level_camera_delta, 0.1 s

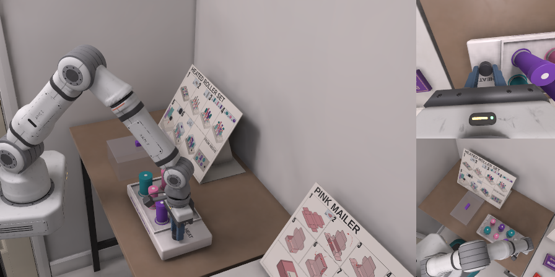R -38 1019 1017, 0 100 0, -44 0 90, 31. Base. Camera 1085, 3 56 83, 100 -5 0

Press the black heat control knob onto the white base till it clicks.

R500508500500500500469 B500500500
